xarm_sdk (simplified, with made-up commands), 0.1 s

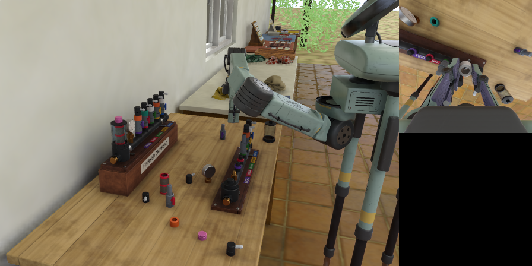R 573 -191 997, 0 0 -100, 19 -98 0, 26. Base. Camera 559 1189 1459, 10 -93 -36, -99 -12 2
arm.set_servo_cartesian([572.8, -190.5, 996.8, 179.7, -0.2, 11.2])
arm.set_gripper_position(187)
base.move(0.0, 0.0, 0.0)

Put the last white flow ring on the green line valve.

arm.set_servo_cartesian([542.2, -148.8, 1006.8, 180.4, 0.1, 17.7])
arm.set_gripper_position(131)
base.move(0.0, 0.2, 0.0)
